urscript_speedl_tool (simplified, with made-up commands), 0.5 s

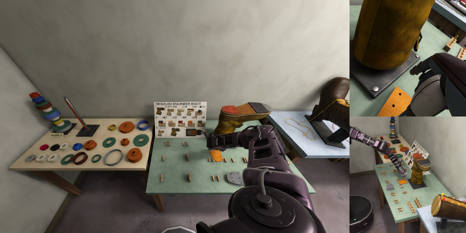R 285 687 471, -6 97 25, 96 -2 28, 61, tips 12 -10 103, 13 89 104, 5 37 63, -8 33 55, -18 33 50. Base. Camera 752, 0 65 76, 100 0 0

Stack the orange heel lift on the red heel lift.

speedl(in_tool([-0.006, 0.005, 0.051, -0.01, 0.01, 0.13]), a=5)
rq_move(65)
set_thumb([0.000, 0.000, 0.000])
set_index([0.000, 0.000, 0.000])
set_middle([0.000, 0.000, 0.000])
set_ring([0.000, 0.000, 0.000])
set_little([0.000, 0.000, 0.000])
set_base([0.000, 0.000, 0.000])
